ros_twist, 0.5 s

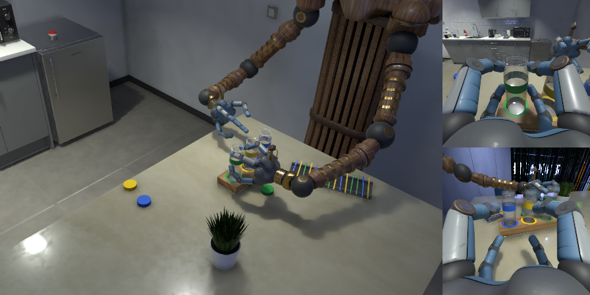R 644 -175 129, 28 96 0, 68 -20 -70, 97, tips 0 -58 179, 59 0 179, 0 58 179, -59 -1 179. L 849 -11 142, 8 -100 -4, -71 -8 70, 66, tips 0 42 177, 42 -1 177, 4 -44 178, -44 4 178. Base. Camera 1910 758 1123, -63 -51 -58, -66 75 6

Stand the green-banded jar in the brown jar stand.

right_twist: {linear: {x: 0.000, y: 0.000, z: 0.000}, angular: {x: 0.00, y: 0.00, z: 0.00}}
right_gripper: {position: 0.098}
right_thumb: {thumb_x: 0.000, thumb_y: 0.000, thumb_z: 0.000}
right_index: {index_x: 0.000, index_y: 0.000, index_z: 0.000}
right_middle: {middle_x: 0.000, middle_y: 0.000, middle_z: 0.000}
right_ring: {ring_x: 0.000, ring_y: 0.000, ring_z: 0.000}
left_twist: {linear: {x: 0.001, y: 0.000, z: -0.020}, angular: {x: 0.00, y: 0.00, z: 0.00}}
left_gripper: {position: 0.051}
left_thumb: {thumb_x: 0.000, thumb_y: 0.004, thumb_z: 0.003}
left_index: {index_x: 0.004, index_y: -0.008, index_z: 0.003}
left_middle: {middle_x: 0.009, middle_y: -0.004, middle_z: 0.003}
left_ring: {ring_x: -0.005, ring_y: 0.009, ring_z: 0.004}
cmd_vel: {linear: {x: 0.000, y: 0.000}, angular: {z: 0.000}}
